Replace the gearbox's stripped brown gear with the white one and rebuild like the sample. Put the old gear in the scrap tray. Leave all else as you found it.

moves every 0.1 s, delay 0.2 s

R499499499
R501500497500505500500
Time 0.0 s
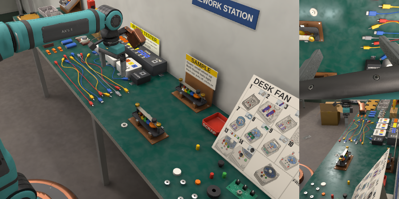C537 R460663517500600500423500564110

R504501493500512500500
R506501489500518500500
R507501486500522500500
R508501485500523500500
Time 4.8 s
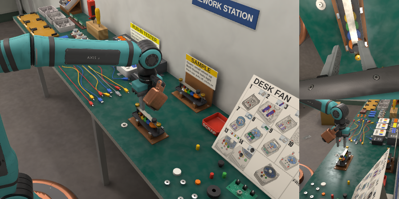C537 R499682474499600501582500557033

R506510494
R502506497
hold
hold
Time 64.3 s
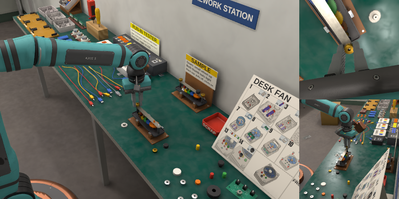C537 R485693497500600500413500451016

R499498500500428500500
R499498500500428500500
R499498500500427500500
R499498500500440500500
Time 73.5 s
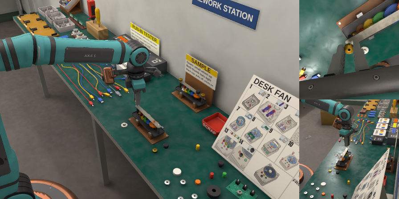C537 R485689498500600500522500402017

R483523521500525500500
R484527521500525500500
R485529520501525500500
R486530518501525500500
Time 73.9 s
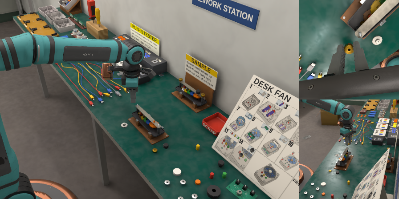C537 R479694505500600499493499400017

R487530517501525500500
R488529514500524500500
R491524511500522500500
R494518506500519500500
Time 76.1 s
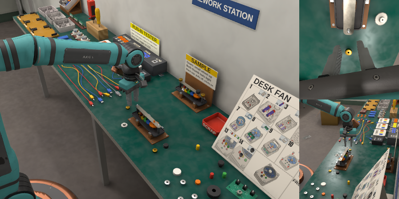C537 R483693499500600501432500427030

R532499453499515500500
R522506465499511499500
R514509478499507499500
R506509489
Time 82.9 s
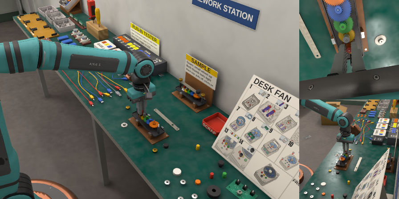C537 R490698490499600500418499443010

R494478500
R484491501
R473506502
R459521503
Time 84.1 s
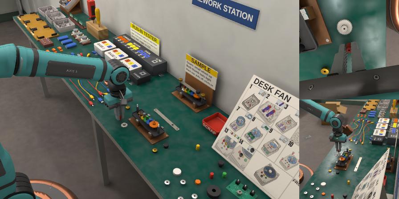C537 R465709492500600500418499443010

R500500499500500499514
hold
hold
R499499500
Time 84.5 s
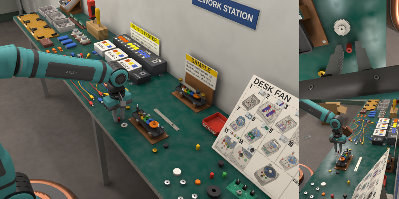C537 R465710492500600500418500443024

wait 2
R499490499
R500482499
R503476499
R509475498
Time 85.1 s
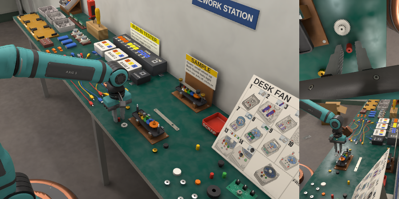C537 R465709492500600500418500443024

R520470495
R532464492
R543459489
R549459488
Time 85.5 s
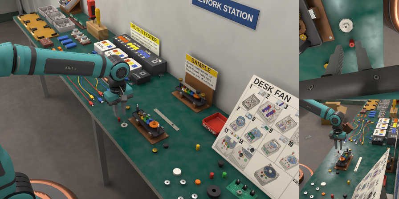C537 R469700491500600500418500443024

R551469488
R547483489500500500500
R535506491
R521523495
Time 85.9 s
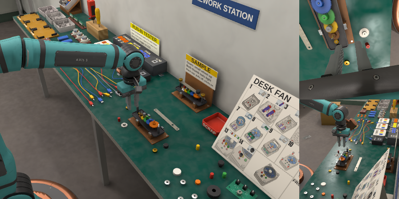C537 R485688487500600500418500443024

R509529497
R502524499
R500516499
R499509500
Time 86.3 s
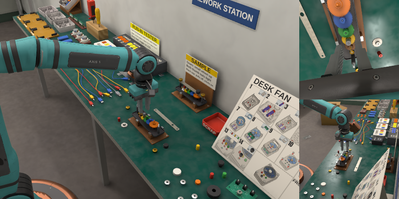C537 R493694486500600500418500443024

hold
hold
hold
R499499500500500500476
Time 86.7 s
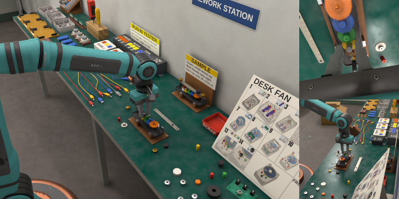C537 R493698486500600500418500443024

hold
hold
hold
hold
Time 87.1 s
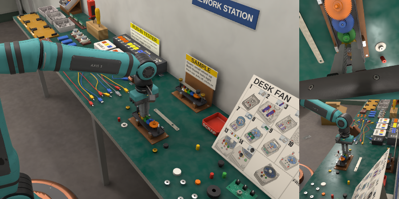C537 R493698486500600500418500443010

hold
R499490500
R499482500
R499477501
R499479503
R501490511
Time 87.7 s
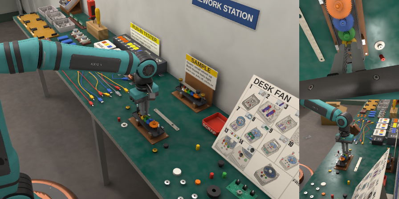C537 R493694486500600500418500443010

R504503520
R508516532
R510524541
R511530547
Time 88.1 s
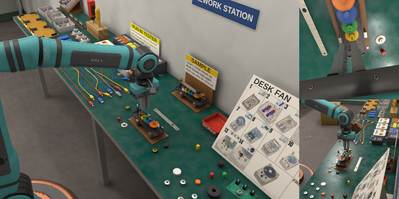C537 R494693491500600500418500443010

R511532548
R510530544
R508526537
R506519525
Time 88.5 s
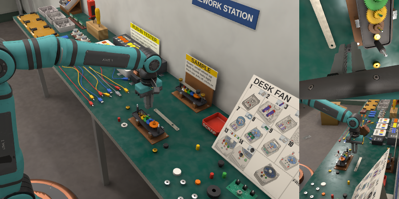C537 R498704507500600499418499443010

R503513516
R501508507
hold
R499502500
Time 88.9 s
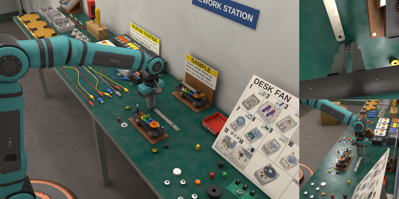C537 R500710514500600500418500443010

R499500500500500500514
hold
hold
hold
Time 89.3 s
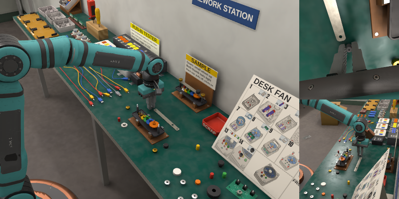C537 R500710514500600500418500443024

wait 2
R499490499
R499480496
R500469485
R501463472
R502463457
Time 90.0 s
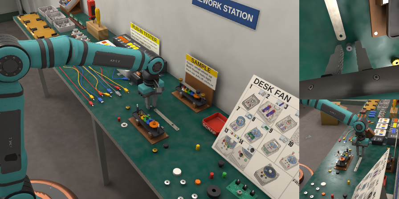C537 R500707514500600500418500443024

R502466448
R502472441
R503477438
R503482438
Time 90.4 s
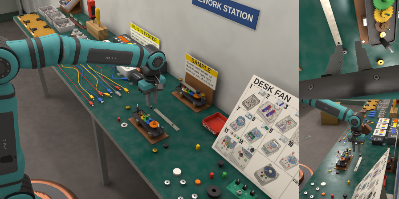C537 R501696500500600500418500443024

R503486440
R502492449
R501498459
R500508475
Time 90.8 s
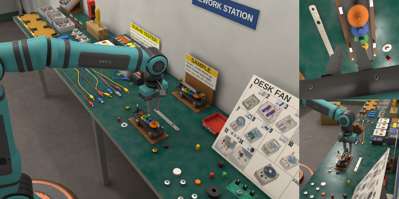C537 R503690479500600501418500443024

R499515488
R499518496
R499516499
R499511500
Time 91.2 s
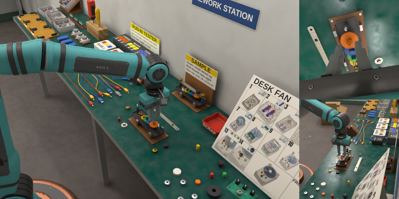C537 R503693471500600500418500443024

R499506500
hold
hold
hold
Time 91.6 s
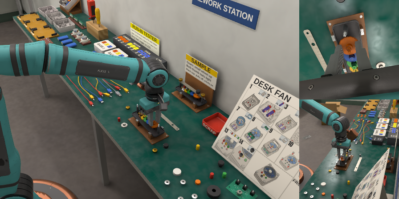C537 R503697471500600500418500443024

R498499500500500500476
hold
hold
R499499500
hold
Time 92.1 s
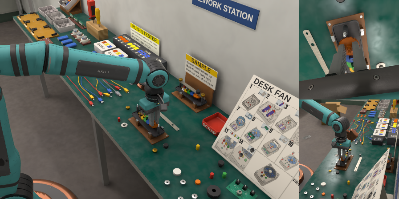C537 R503697471500600500418500443012

hold
R499490500
R499482500
R497477498
R493480496
R483489490
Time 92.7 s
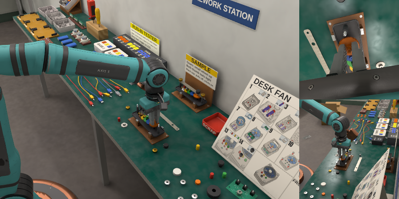C537 R503694471500600500418500443012

R473500483
R464516477
R462531476
R469541481
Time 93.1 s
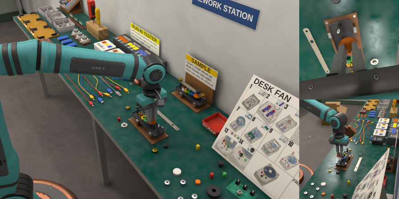C537 R498691467500600500418500443012

R479543487
R489535493
R495525497
R498514499
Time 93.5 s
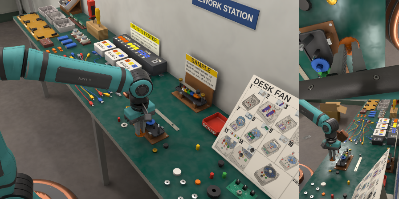C537 R488704461500600500418500443012

R499507500
R499503500
R499500500500500499513
hold
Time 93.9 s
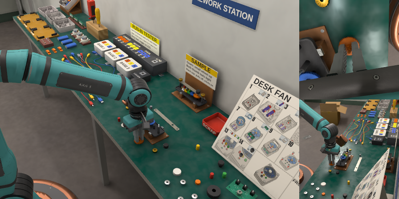C537 R488710461500600500418500443012

hold
hold
hold
hold
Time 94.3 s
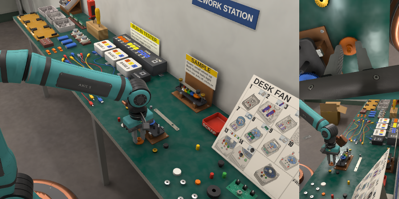C537 R488710461500600500418500443025

R498489500
R499477500
R499463501
R502454504
R511452515
R520454527
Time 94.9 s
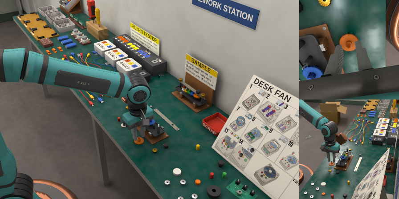C537 R488703461500600500418500443025

R527463535
R528473537
R522487529
R514500520
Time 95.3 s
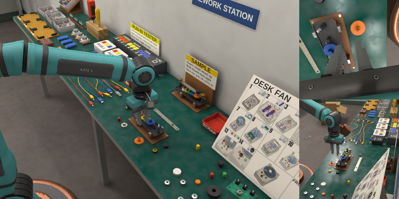C537 R495688469500600500418500443025

R506515510
R501527504501500500500
R500529501
R499525499
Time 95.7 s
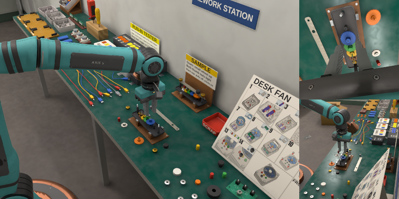C537 R500689476500600500418500443025

R499515499
R498509499
hold
hold
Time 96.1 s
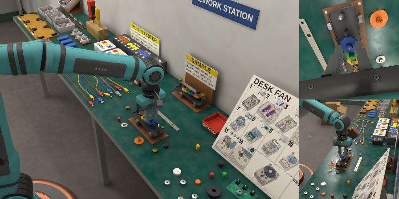C537 R500698476500600500418500443025

R499499500
R499499500500500500475
hold
hold
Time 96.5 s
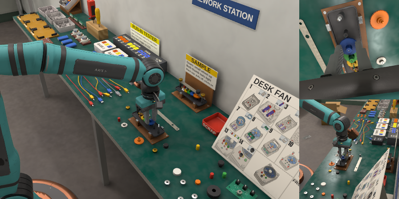C537 R500698476500600500418500443024

hold
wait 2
R499489500
R498480500
R497475500
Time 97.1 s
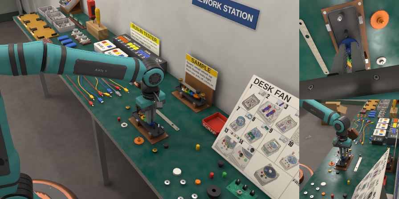C537 R500698476500600500418500443009

R495479499
R487491496
R478504492
R466520488
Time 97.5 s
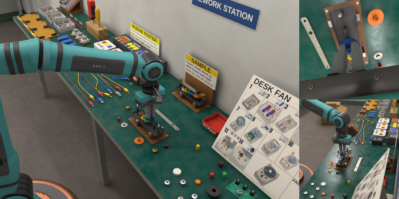C537 R498691476500600500418500443009

R458531486
R460537486
R467537489
R479531493
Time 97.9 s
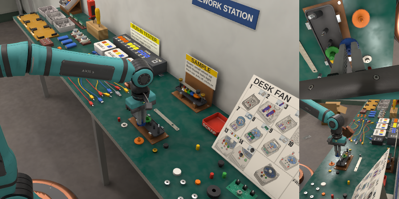C537 R487700471500600500418500443009

R489523497
R495513499
R498507499
R499503499
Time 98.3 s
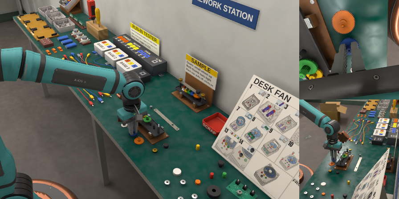C537 R482709470500600500418500443009

R499501499500500500514
hold
hold
hold
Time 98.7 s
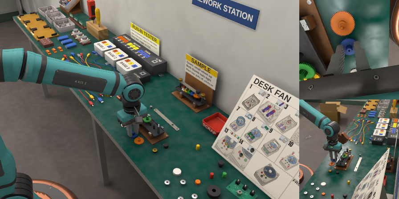C537 R482710470500600500418500443023

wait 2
R499488500
R499476500
R500462501
R503453503
R514451512
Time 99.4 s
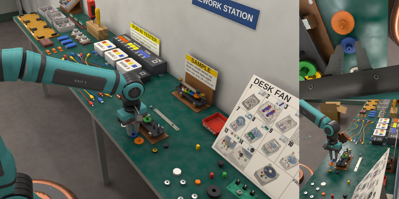C537 R482706470500600500418500443023

R527453521
R535463527
R536474527
R527489521
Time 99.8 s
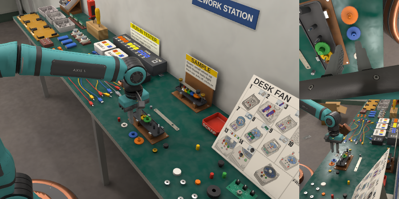C537 R487691474500600500418500443023

R517502513
R507519506
R501530502
R500532501
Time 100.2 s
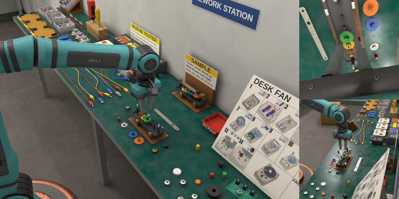C537 R496687481500600500418500443023

R499526500
R499517500
R499509500
hold
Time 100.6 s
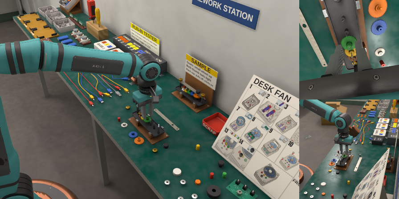C537 R496698481500600500418500443023

hold
hold
R498499500500500500477
hold
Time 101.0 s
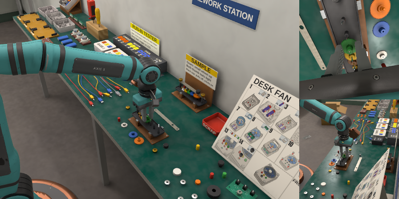C537 R496699481500600500418500443023

hold
hold
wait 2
R499490500
R499481500
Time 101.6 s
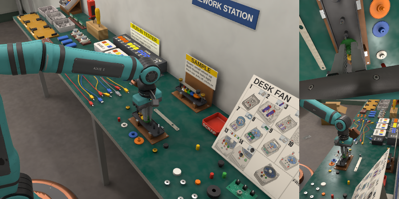C537 R496699481500600500418500443009

R499473499
R498473499
R492483497
R483496495
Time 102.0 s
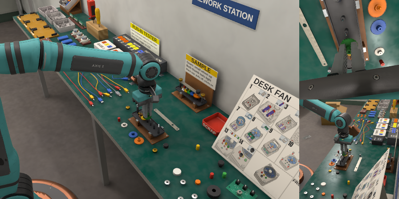C537 R496693481500600500418500443009

R471510491
R461520488
R454528486
R452532485
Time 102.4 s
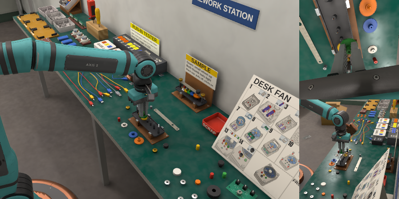C537 R489694478500600500418500443009

R457532487
R465528489
R476522492
R486516495
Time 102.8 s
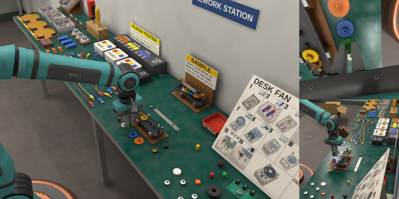C537 R474705474500600500418500443009

R493510497
R497506499
hold
R499500500500500500514
